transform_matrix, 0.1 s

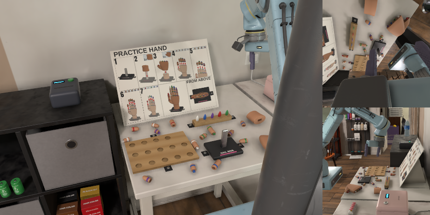R 537 -191 243, -17 -3 -98, -82 -55 16, 72. Base. Camera -216 359 608, 83 -23 -51, -28 -96 -3
matrix: 0.548 -0.818 -0.174 0.537 -0.833 -0.552 -0.026 -0.191 -0.075 0.160 -0.984 0.243; gripper: 0.072
base: 0.000 0.000 0.000

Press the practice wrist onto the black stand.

matrix: 0.235 -0.942 -0.241 0.542 -0.972 -0.233 -0.035 -0.205 -0.023 0.243 -0.970 0.209
